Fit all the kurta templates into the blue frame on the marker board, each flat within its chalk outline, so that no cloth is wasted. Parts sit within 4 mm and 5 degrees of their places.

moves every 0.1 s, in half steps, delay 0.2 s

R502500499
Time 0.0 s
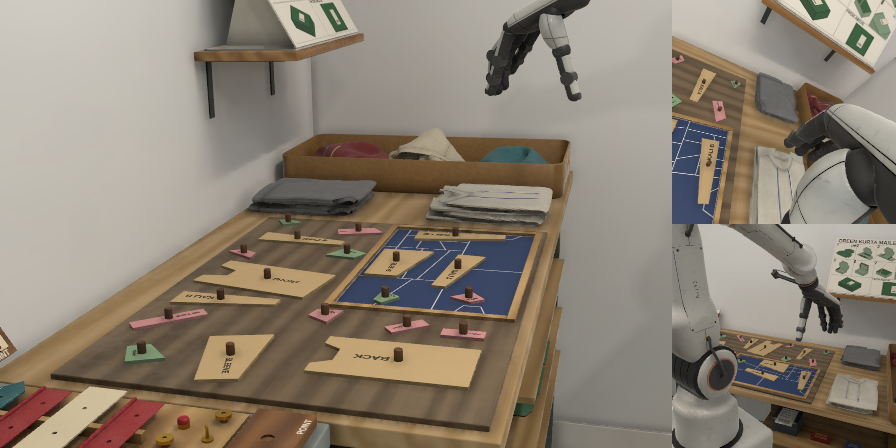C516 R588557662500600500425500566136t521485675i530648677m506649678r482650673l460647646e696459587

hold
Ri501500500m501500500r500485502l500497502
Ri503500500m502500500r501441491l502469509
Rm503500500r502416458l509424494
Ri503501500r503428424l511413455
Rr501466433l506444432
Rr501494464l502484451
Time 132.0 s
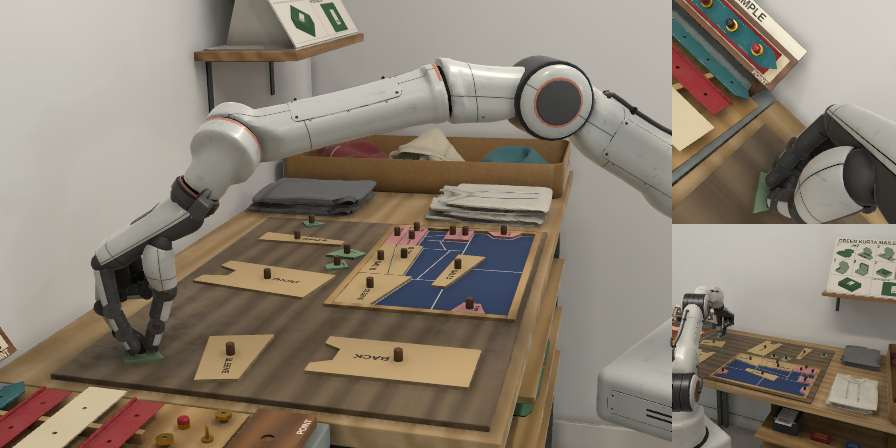C516 R433619532501600500400501510002t522554677i534576678m509579679r486558594l470556585e569543547

R528450528l500501497
R553466552500506500500
R574480578499510498500
R585490589500510500500
R591494594500510500500
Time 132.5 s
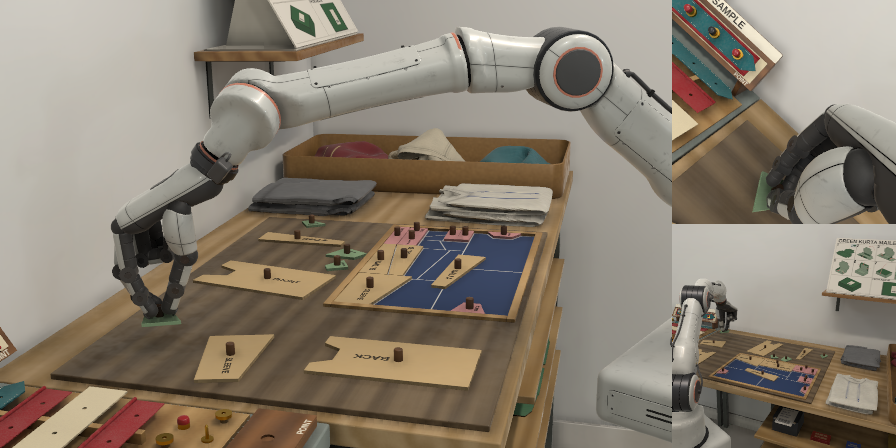C516 R441608540500600500401500513002t522554677i533577678m509579678r486557590l469557581e576535549

R590498590499510498500
R591500594501510498500
R588500593501510498500
R588498593501512498500
R591498594501512496500
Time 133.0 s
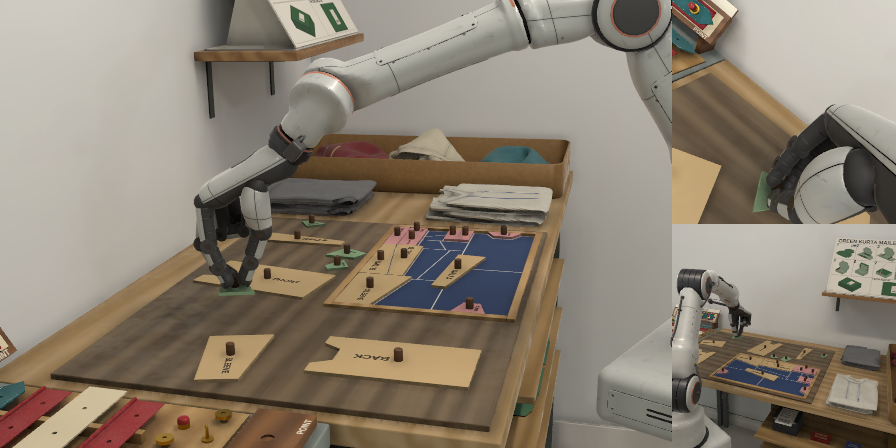C516 R464608565498600500403499522002t522554677i533577678m509579678r486557590l469557581e597517557

R588498593501510496500
R588498591501510498500
R588498593501510498500
R589498595501510498500
R586500593499510498500
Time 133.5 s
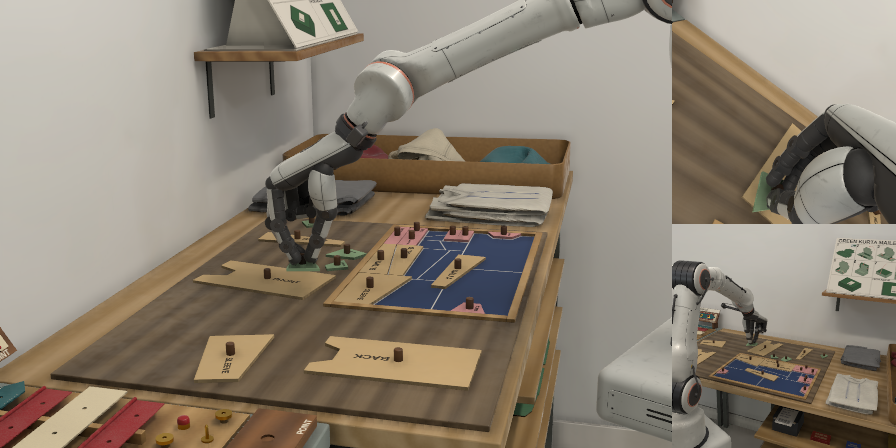C516 R488608591499600500405499532002t522554677i533577678m509579678r486557590l469557581e615509562

R589498595499512498500
R589498595501512498500
R591498594501510498500
R588500593501510498500
R589502597501512498500
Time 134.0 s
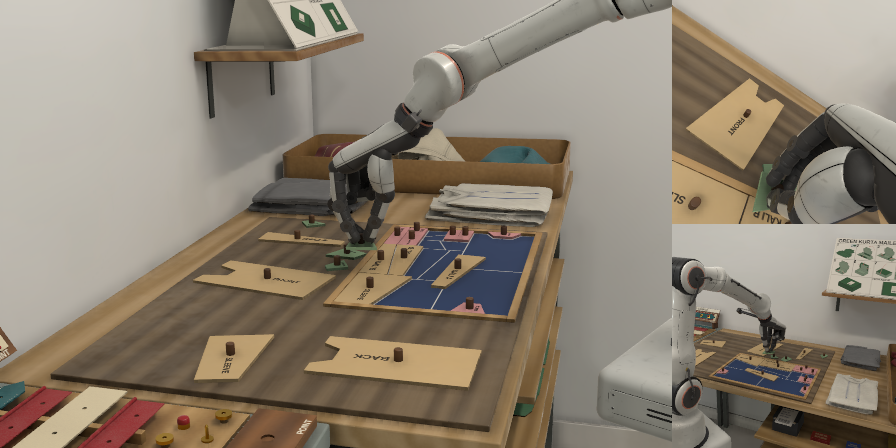C516 R511608616499600499409499542002t522554677i533577678m509579678r486557590l469557581e629506562

R589506597501512498500
R586510591501510498500
R580512586501510498500
R560512565
R537508538501504498500
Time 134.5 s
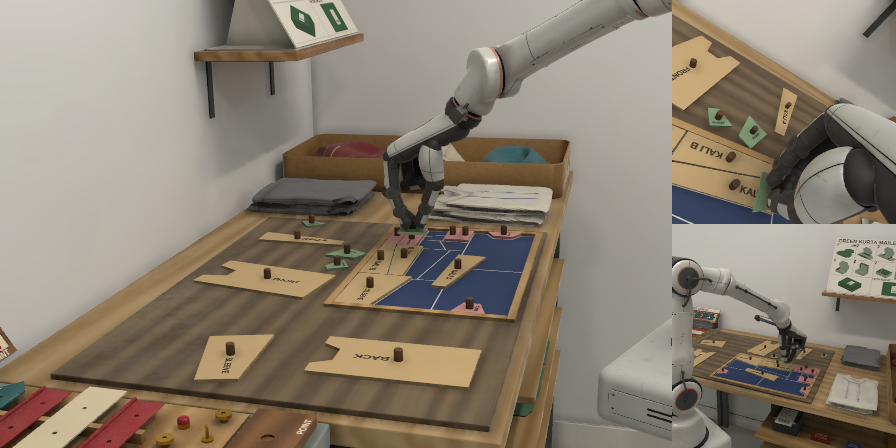C516 R534609641499600499414499550002t522554677i533577678m509579678r486557590l469557581e635506562

R517504518
hold
hold
hold
R502508501502498499500
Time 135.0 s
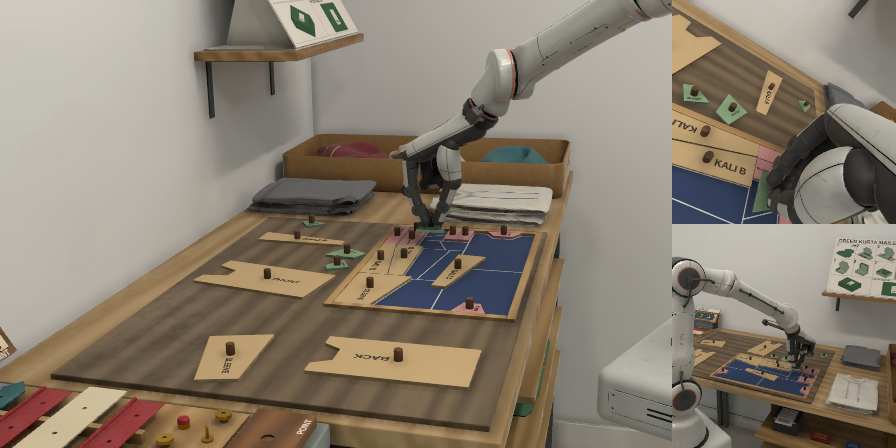C516 R541611648500600499415500553002t522554677i533577678m509579678r486557590l469557581e635506564

R503518503499494498500
R503524503
R502520501500496500500
R502516499
R502512499
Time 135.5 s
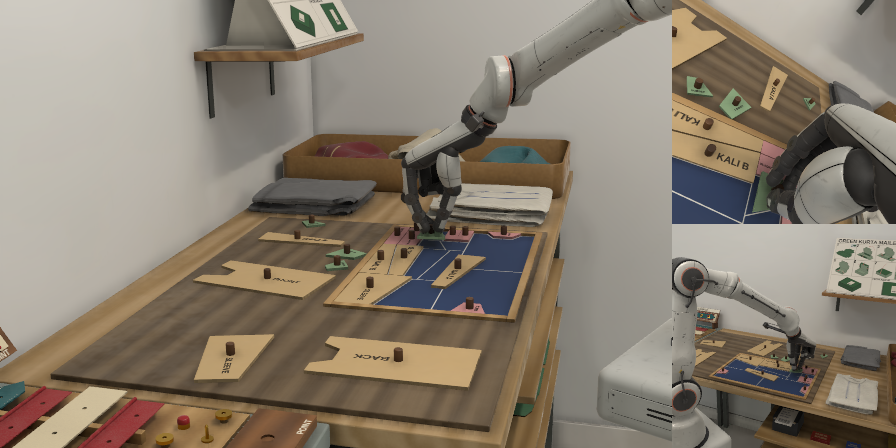C516 R541615649501600499414501550002t522554677i533577678m509579678r486557590l469557581e633506566

R501510498
R499506498
R499504498
R500502500
R500502500
